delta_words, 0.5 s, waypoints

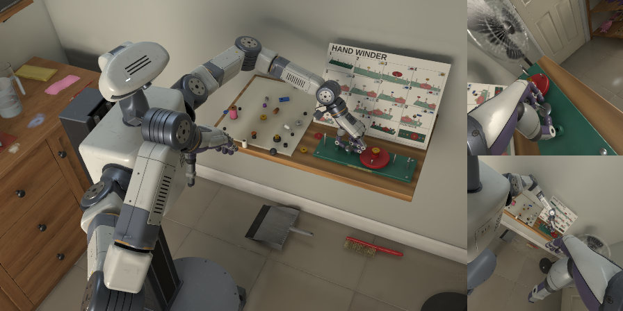R -127 728 722, -1 100 0, 53 0 85, 96, tips 15 -12 123, 21 106 124, 4 106 125, -13 107 122, -28 104 102. L 306 1161 1175, -2 100 -9, -79 4 61, 19, tips 17 -23 107, 17 -71 108, 6 -43 74, -10 -40 66, -21 -40 58. Base. Camera 1186, -6 70 71, 100 9 0

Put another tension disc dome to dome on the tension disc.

L left 6 up 49 away 7 ccw 1 open 1t500500500i500501500m500500500r500500500l500500501 B500500500
